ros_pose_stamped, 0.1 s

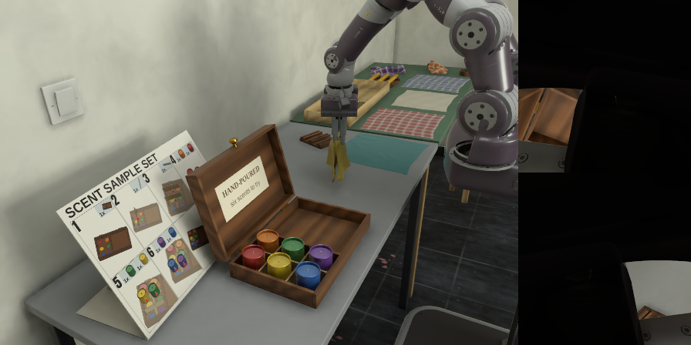R 457 11 187, 0 1 -100, 94 34 0, 3. L 423 103 188, -1 -1 -100, -94 -33 1, 10. Base. Camera 10 1146 650, 49 -75 -45, -85 -52 -6
right_pose: {position: {x: 0.4567, y: 0.0111, z: 0.1868}, orientation: {x: -0.576, y: -0.818, z: -0.004, w: 0.006}}
right_gripper: {position: 0.0029}
left_pose: {position: {x: 0.4228, y: 0.1028, z: 0.1876}, orientation: {x: 0.816, y: -0.578, z: 0.001, w: 0.007}}
left_gripper: {position: 0.0097}
base: {forward: 0.0000, left: 0.0000, turn_left: 0.000}

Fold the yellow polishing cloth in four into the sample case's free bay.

right_pose: {position: {x: 0.4536, y: 0.0307, z: 0.1915}, orientation: {x: -0.625, y: -0.781, z: -0.004, w: 0.005}}
right_gripper: {position: 0.0025}
left_pose: {position: {x: 0.4321, y: 0.1257, z: 0.1922}, orientation: {x: 0.779, y: -0.627, z: 0.001, w: 0.006}}
left_gripper: {position: 0.0058}
base: {forward: 0.0000, left: 0.0001, turn_left: 0.000}
